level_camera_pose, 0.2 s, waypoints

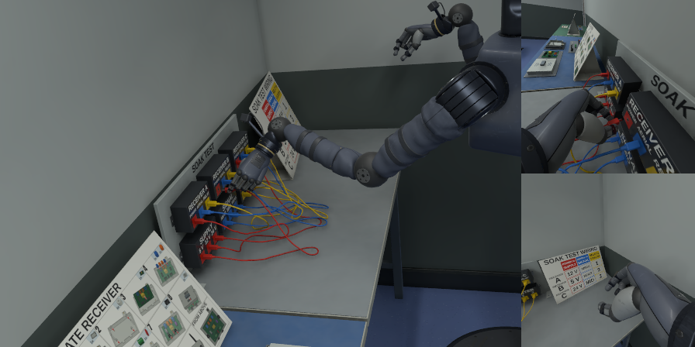R 380 569 1963, -65 75 -11, -39 -21 90, 13, tips 15 27 125, 15 67 125, 6 44 74, -10 40 66, -21 39 59. L -202 777 1565, -65 74 17, 25 -1 97, 1, tips 18 -35 125, 16 -57 126, 6 -45 62, -10 -43 56, -22 -42 50. Base. Camera 953, -6 43 90, 99 15 0
R595642741435575489461479590013t500500500i500500500m500500500r500500500l500500500 L449694641435574517525499597001t500500500i500500500m500500500r500500500l500500500 B500500500

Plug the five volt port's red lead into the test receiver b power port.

R595642741435575490462479590013 L449694641437576518527499596000t502487496i502513495
